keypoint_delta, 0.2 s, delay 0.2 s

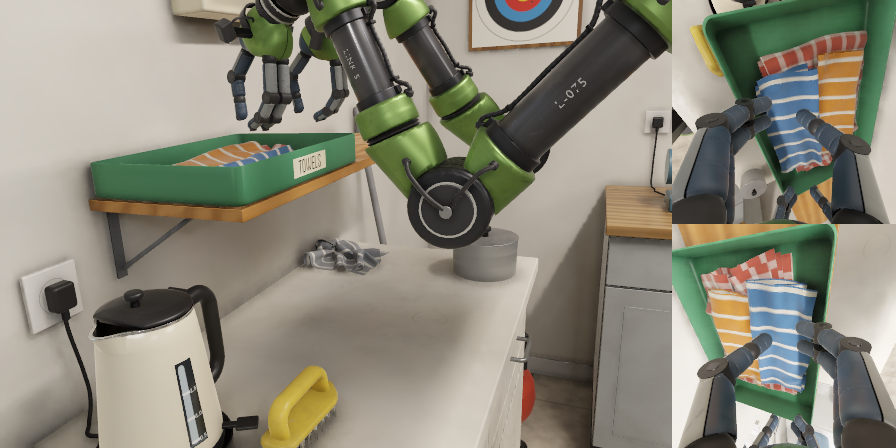R -47 52 969, -29 95 15, 87 32 -36, 26, tips 0 -22 145, 12 21 147, -12 21 146. L -127 49 812, -29 95 15, -67 -31 67, 27, tips 0 22 145, 12 -21 147, -12 -21 146. Base. Camera 482, -1 26 96, 100 5 0

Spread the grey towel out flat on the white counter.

R502493498499500501507501498t500500500i500500500m500500501 L502493498500499503506501496t500500500i500500500m500500500 B500500500
